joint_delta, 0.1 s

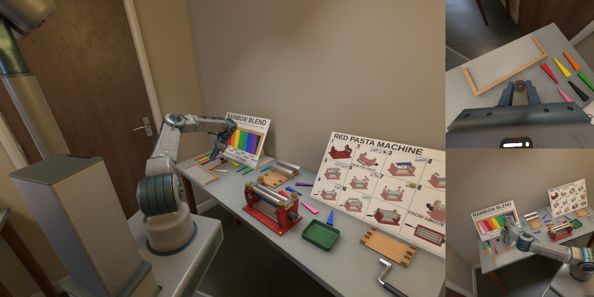R joints -33 72 -63 72 85 98 23, 653 152 866, -19 52 -83, 83 54 15, 26. Torso joints 491. Base. Camera -308 -415 1371, 82 42 -38, 41 -91 -13

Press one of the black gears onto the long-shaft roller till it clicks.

R495470512517395502267474 B500500500
